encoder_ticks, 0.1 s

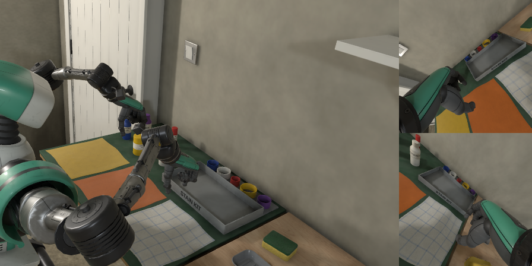R joints 12 112 19 129 97 -63 44, 432 -258 210, -1 2 -100, 100 8 -1, 31, tips 15 14 125, 16 76 125, 6 44 74, -10 40 65, -21 39 59. L joints 119 33 -77 113 79 -96 75, 448 21 259, 0 -2 -100, -100 7 0, 31, tips 15 -13 125, 16 -76 125, 6 -43 74, -10 -40 65, -21 -39 59. Torso joints 224. Base. Camera -171 -977 850, 61 66 -44, 77 -63 11
2181,3319,2259,3521,3147,1327,2551,31,15,14,125,16,76,125,6,44,74,-10,40,65,-21,39,59,3400,2425,1175,3335,2952,956,2901,31,15,-13,125,16,-76,125,6,-43,74,-10,-40,65,-21,-39,59,224,0,0,2048

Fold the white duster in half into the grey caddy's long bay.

2204,3245,2175,3550,3062,1336,2543,37,15,11,124,15,83,126,6,44,74,-11,40,66,-21,39,60,3351,2388,1139,3361,2891,993,2951,38,15,-11,124,15,-83,125,6,-44,74,-10,-40,67,-21,-39,60,224,0,0,2048
